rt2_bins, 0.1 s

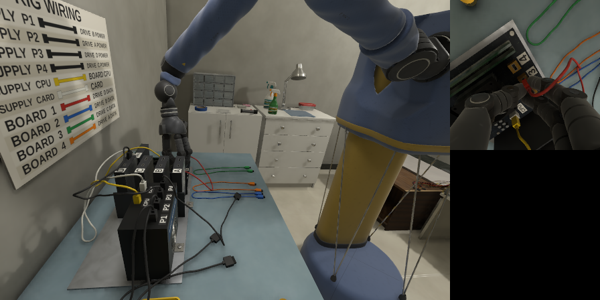R 117 -1009 864, 24 16 -96, 53 80 27, 0, tips 0 -9 177, 15 13 180, -15 5 178. Base. Camera 787 -902 1231, -91 9 -41, 7 100 7

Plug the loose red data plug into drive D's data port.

0 128 128 128 128 128 128 255 128 128 128 128 128 128 128 128 128 128 128 128
